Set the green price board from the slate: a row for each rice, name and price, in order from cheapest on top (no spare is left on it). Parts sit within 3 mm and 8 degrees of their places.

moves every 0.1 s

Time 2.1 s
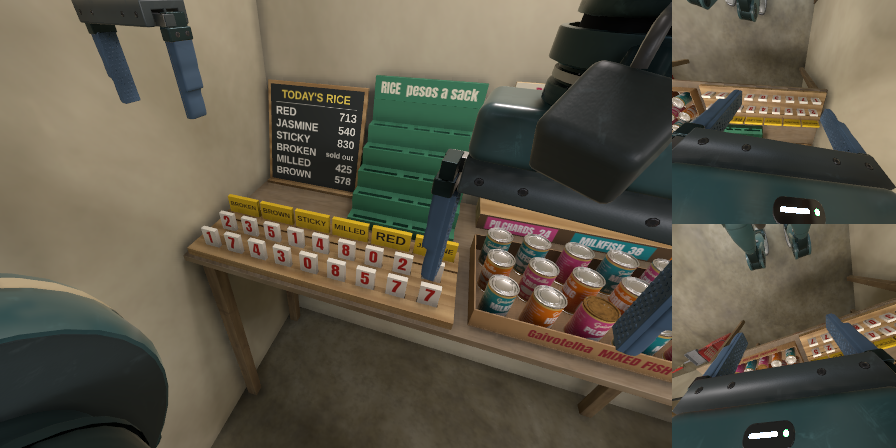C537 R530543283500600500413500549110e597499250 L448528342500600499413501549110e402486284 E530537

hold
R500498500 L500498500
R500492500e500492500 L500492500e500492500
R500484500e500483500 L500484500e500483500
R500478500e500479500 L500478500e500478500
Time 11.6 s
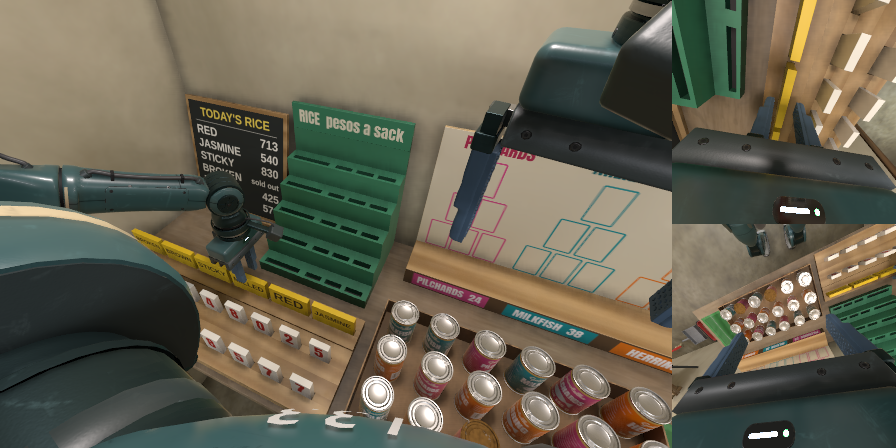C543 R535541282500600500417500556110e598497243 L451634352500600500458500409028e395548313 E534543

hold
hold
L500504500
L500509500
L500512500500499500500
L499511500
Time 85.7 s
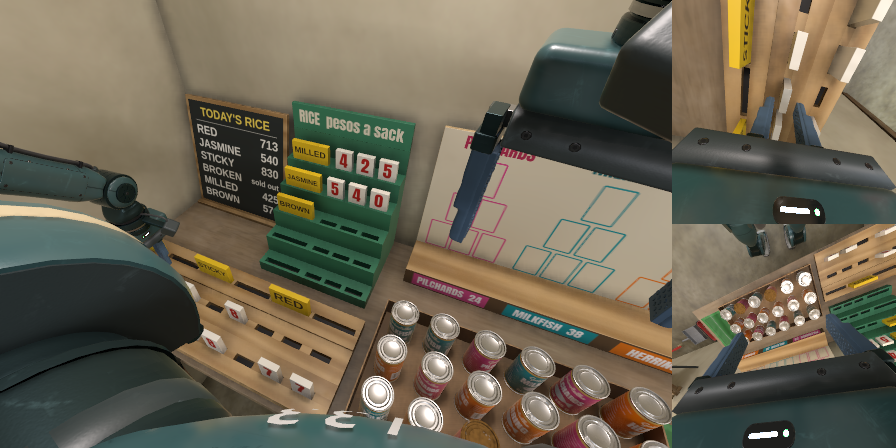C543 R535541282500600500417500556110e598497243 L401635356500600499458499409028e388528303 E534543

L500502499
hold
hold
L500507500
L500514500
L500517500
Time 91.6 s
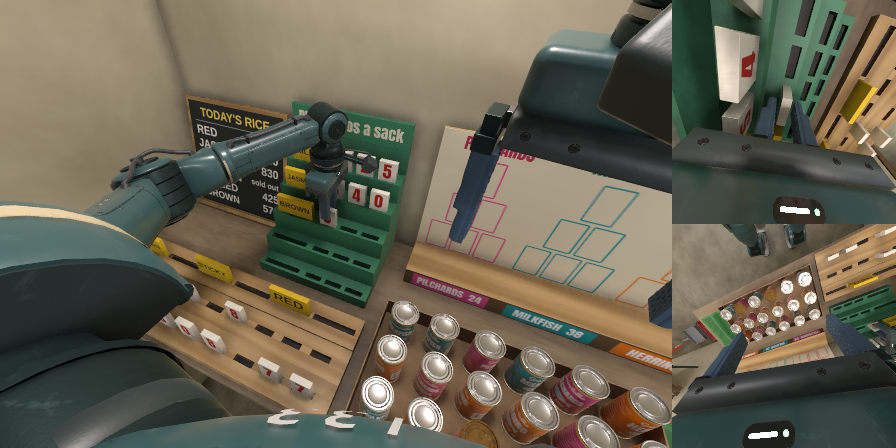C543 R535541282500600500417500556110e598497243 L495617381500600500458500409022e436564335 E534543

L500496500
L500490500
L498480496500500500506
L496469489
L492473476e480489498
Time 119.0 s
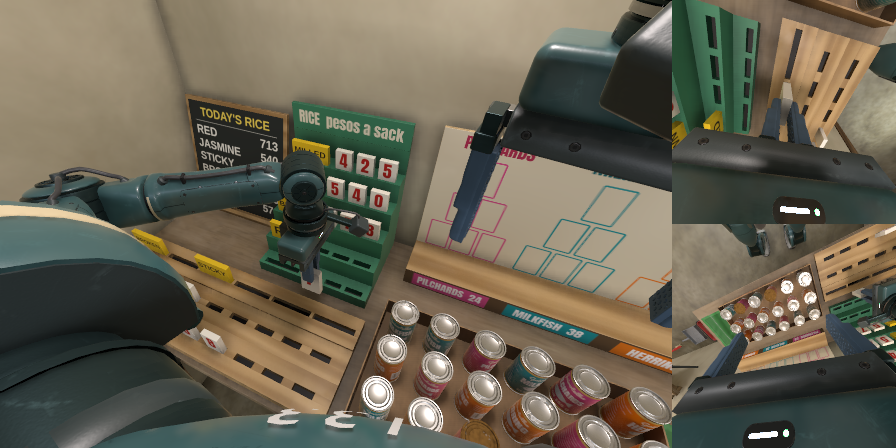C543 R535541282500600500417500556110e598496243 L487617340500600499458499409011e414565325 E534543

L498501551
L500504550
L504509546
L508513541e523505510
L509512529
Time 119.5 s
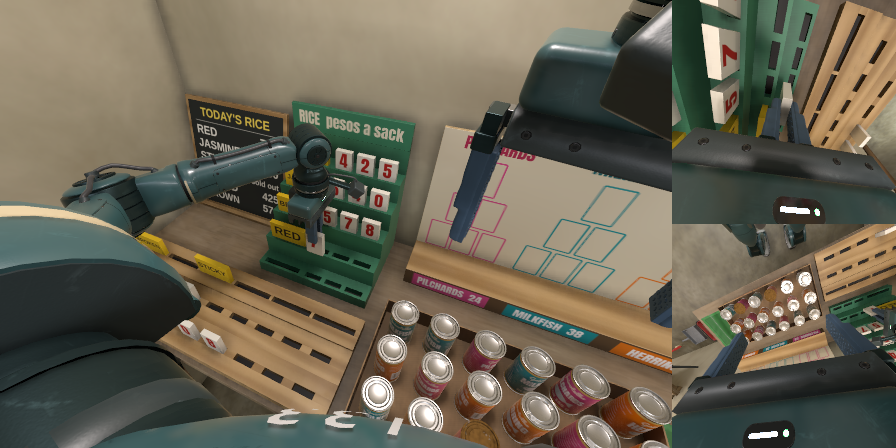C543 R535541282500600500417500556110e598497243 L488619365500600499458499409011e424567330 E534543

L507509517
L503505506
L501502501
hold
hold
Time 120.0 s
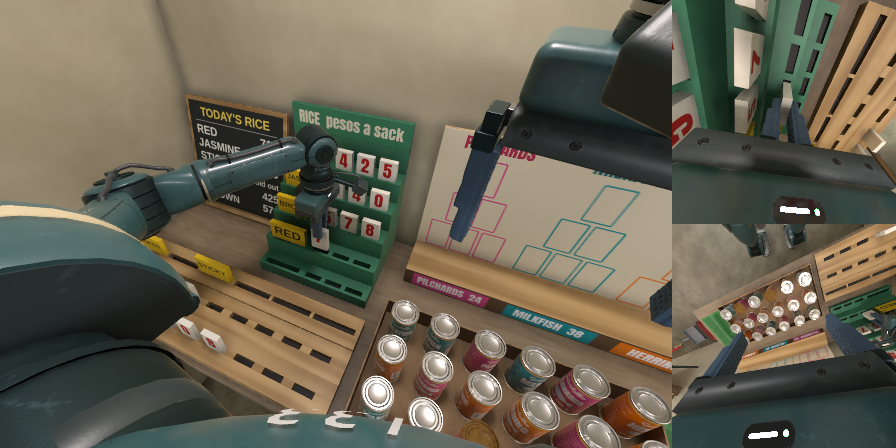C543 R535541282500600500417500556110e598496243 L490623371500600500458500409011e427568331 E534543

L500503500
L500506499
L500508499
L500509500
L500510500
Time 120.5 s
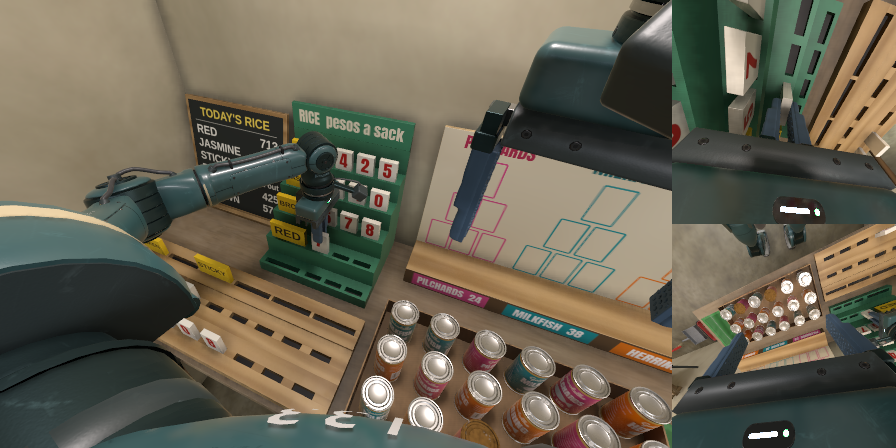C543 R535541282500600500417500556110e598496243 L490627371499600500458499409011e427569330 E534543

L500510500
L500506500501500499500
hold
L500501500500500500500
hold
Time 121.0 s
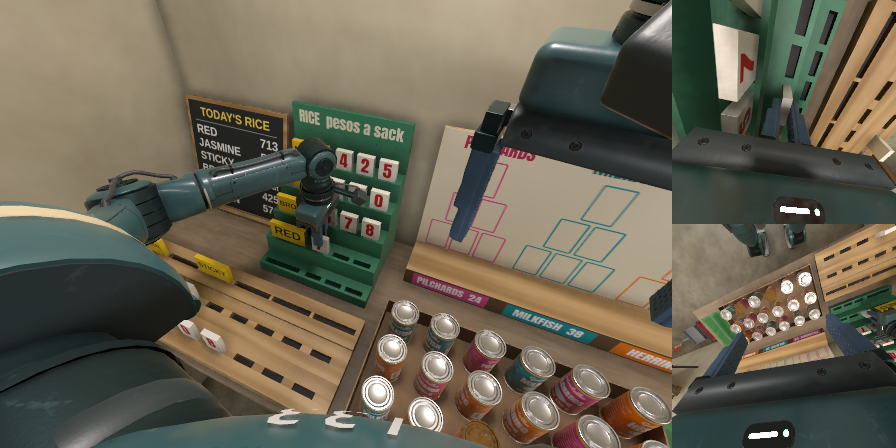C543 R535541282500600500417500556110e598496243 L490629371500600500458500409011e427570330 E534543

hold
L500501500500500500511
hold
hold
hold
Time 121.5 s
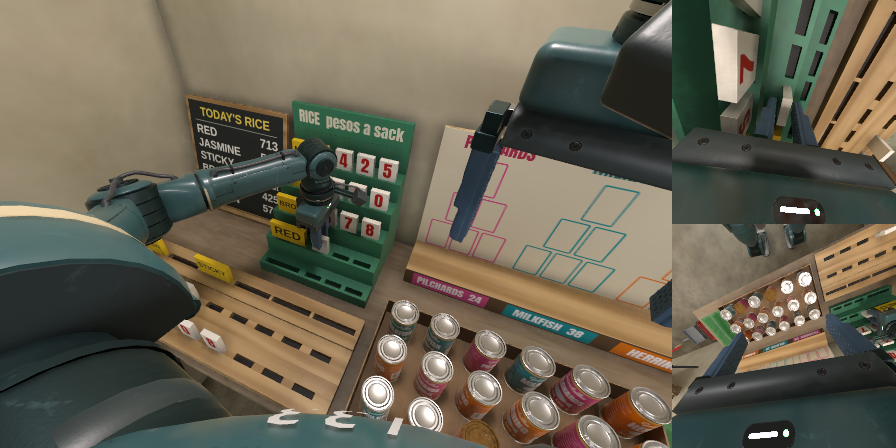C543 R535541282500600500417500556110e598496243 L490629371500600500458500409022e427570330 E534543

L500498500
L500493500
L499486500500500500506
L495475499
L487469496
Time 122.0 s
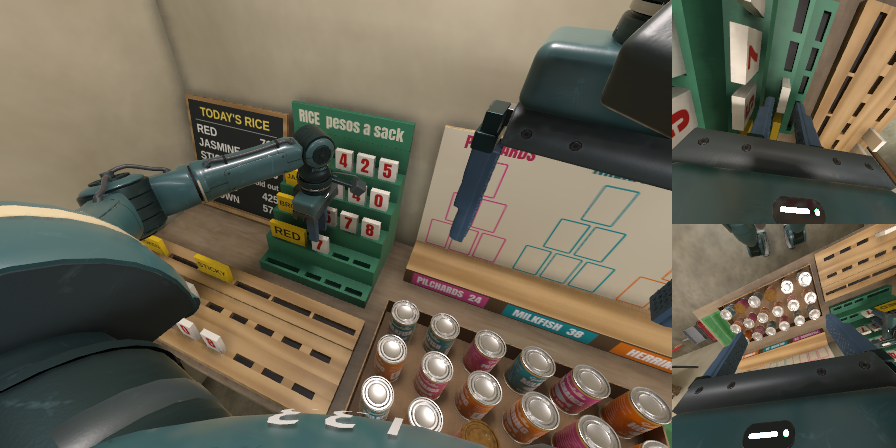C543 R535541282500600500417500556110e598496243 L489621371500600500458500409028e426568330 E534543

L473477491
L459490488
L453501487
L453507487
L454509487
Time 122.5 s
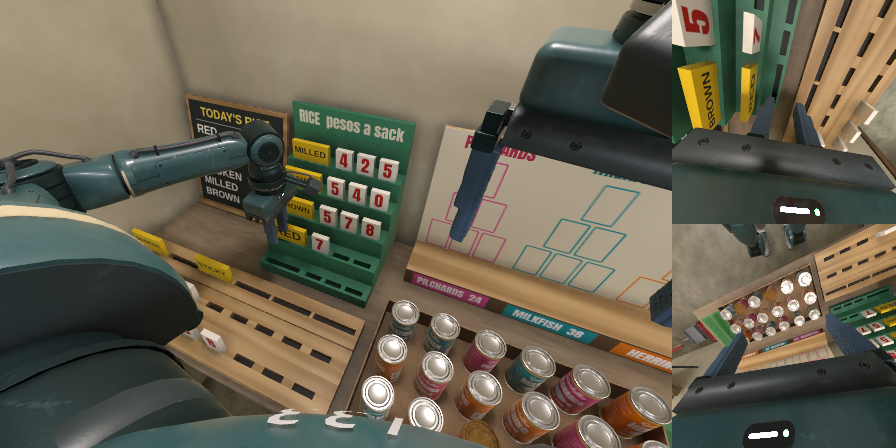C543 R535541282500600500417500556110e598496243 L466618364500600500458500409028e406557322 E534543

L453510487
L453511488
L454511488
L454511488
L454511488
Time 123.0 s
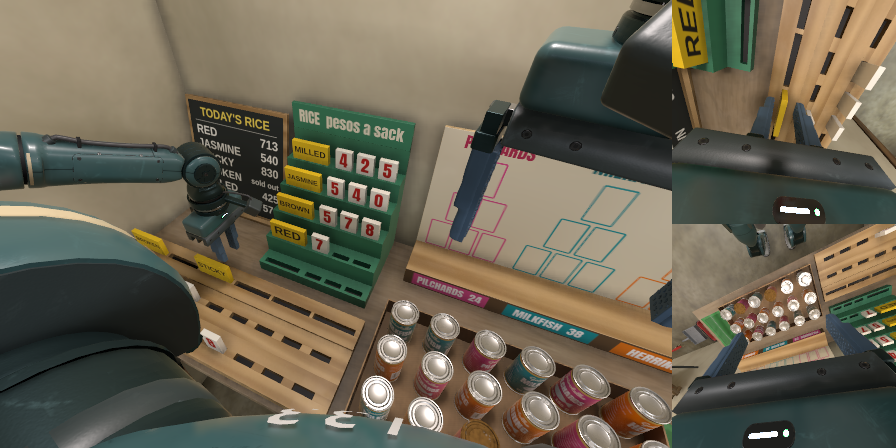C543 R535541282500600500417500556110e598496243 L439624357500600500458500409028e392537311 E534543

L454511488
L455512487e494475486
L460516487
L467520487
L479519489
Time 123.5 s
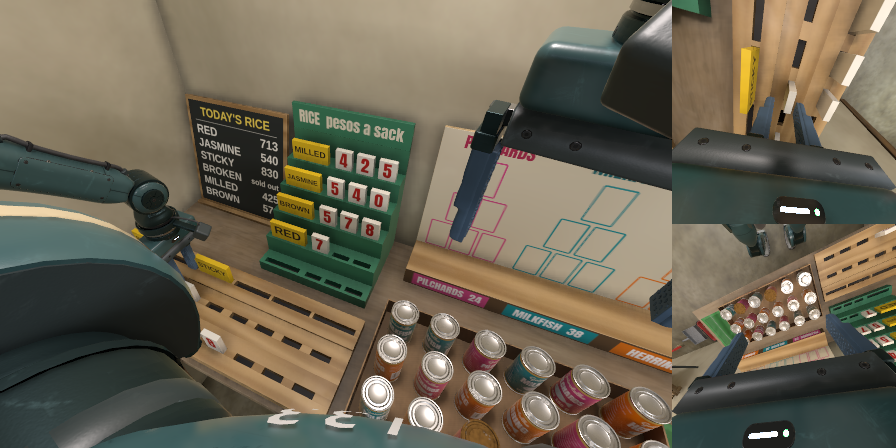C543 R535541282500600500417500556110e598496243 L418633350500600500458500409028e390525304 E534543

L491513493
L497507497
hold
hold
hold
L500507500
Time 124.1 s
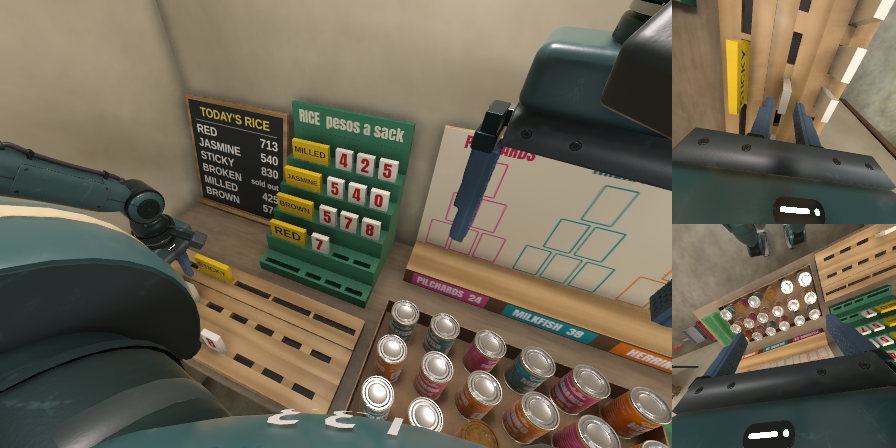C543 R535541282500600500417500556110e598496243 L416635349500600500458500409028e390525305 E534543

L500513500
L500516500499500500500
L500515500
L500509500
hold
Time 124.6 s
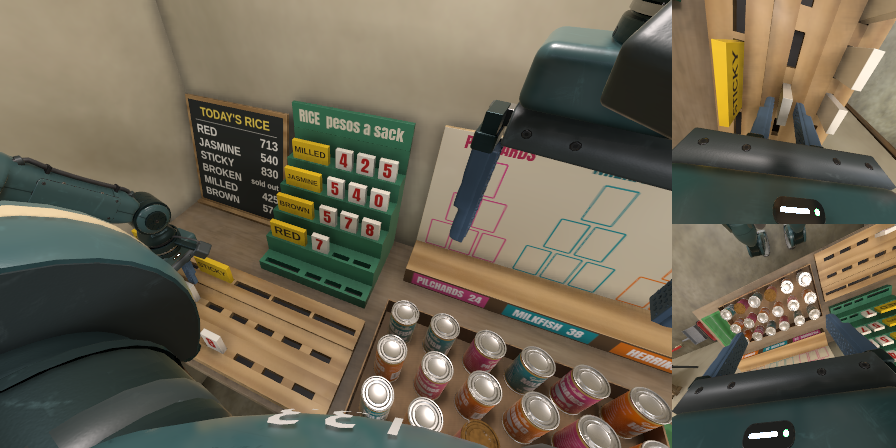C543 R535541282500600500417500556110e598496243 L416642348500600499458499409028e390531307 E534543

hold
L500500500500500500479
hold
hold
hold
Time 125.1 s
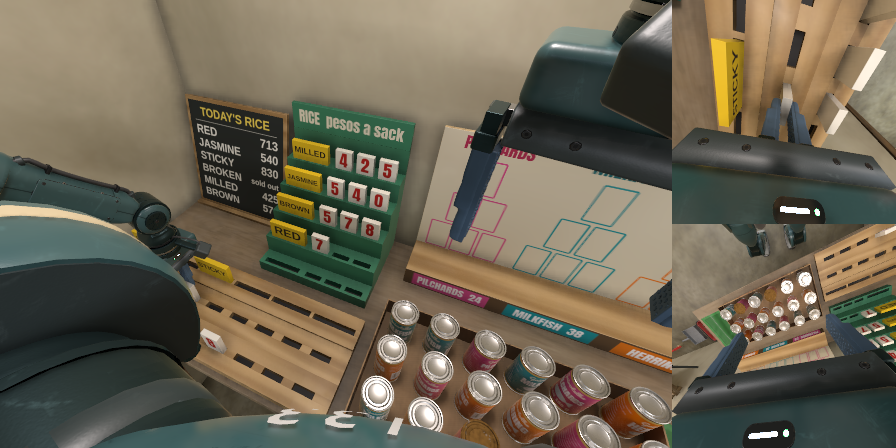C543 R535541282500600500417500556110e598496243 L416642349500600499458499409011e390531307 E534543

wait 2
L501499500
L501493500
L500486500
L500477501
L502469503
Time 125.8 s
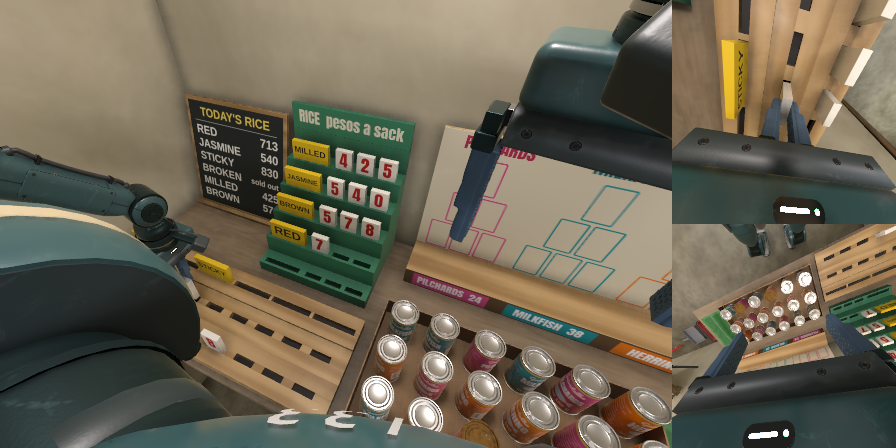C543 R535541282500600500417500556110e598496243 L417636349500600499458499409011e390526305 E534543

L507460508
L515456512
L530466510
L544480507
L552491505
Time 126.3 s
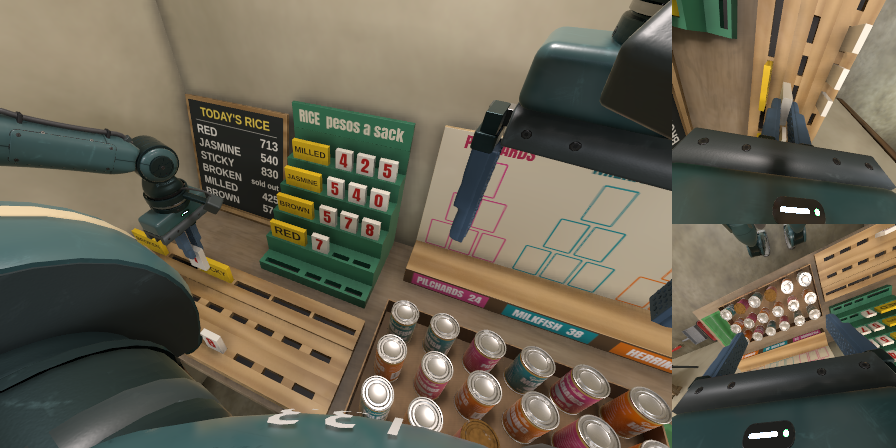C543 R535541282500600500417500556110e598496243 L427619353500600499458499409011e390524304 E534543

L555497503
L555499502
L554499503501500500500
L555499503
L555500502e531547524
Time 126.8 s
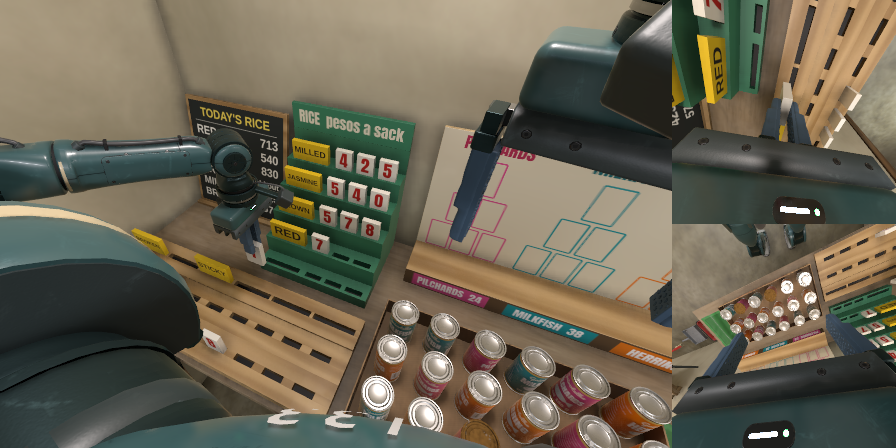C543 R535541282500600500417500556110e598496243 L460617355500600499458499409011e398549316 E534543

L555500502
L554499502
L554500503
L553502506
L547508514
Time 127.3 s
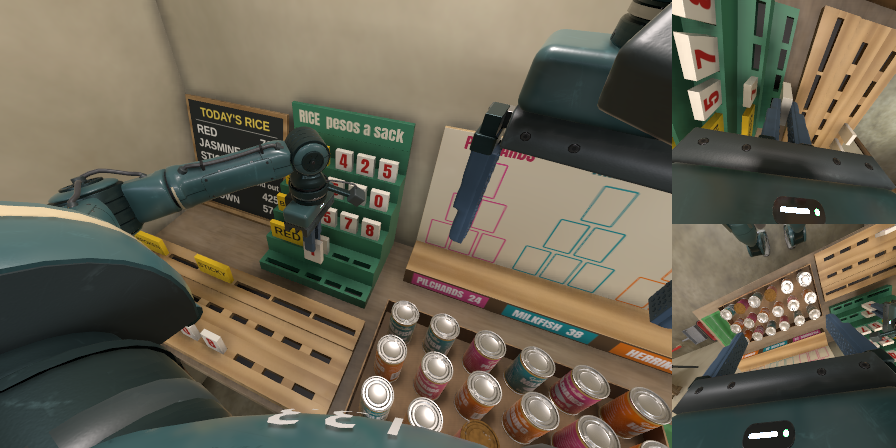C543 R535541282500600500417500556110e598497243 L487617357499600499458499409011e422568328 E534543

L538514521
L524514520
L512511515
L503506509
L500502503
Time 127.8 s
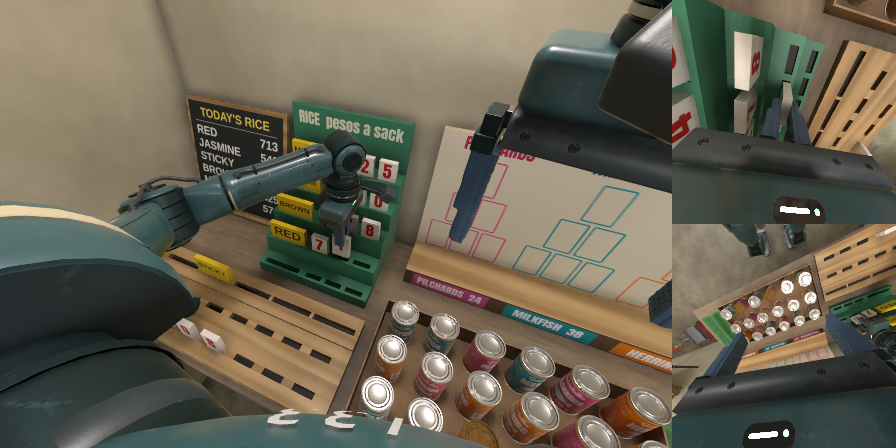C543 R535541282500600500417500556110e598497243 L502623366499600500458499409011e436573331 E534543

hold
hold
hold
L499503499
L499506499
L500507500
